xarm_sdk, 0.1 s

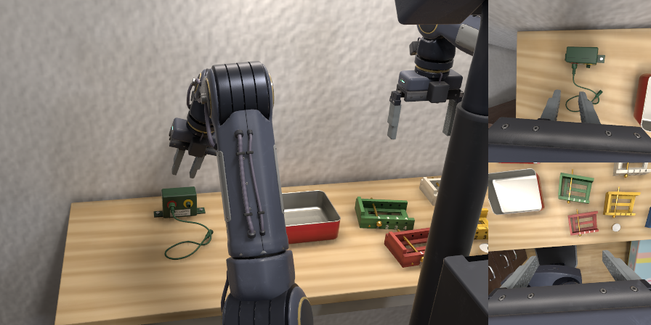R 404 -189 322, 0 0 -100, 0 -100 0, 110. L 578 271 171, 21 28 -94, -1 -96 -29, 30. Base. Camera -542 376 798, 86 -19 -47, -20 -98 3
right.set_servo_cartesian([403.8, -188.6, 322.0, -180.0, 0.1, 0.0])
right.set_gripper_position(850)
left.set_servo_cartesian([578.2, 270.7, 171.1, -163.0, -11.6, -4.1])
left.set_gripper_position(233)
base.move(0.0, 0.0, 0.0)

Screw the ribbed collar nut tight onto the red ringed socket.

finish()
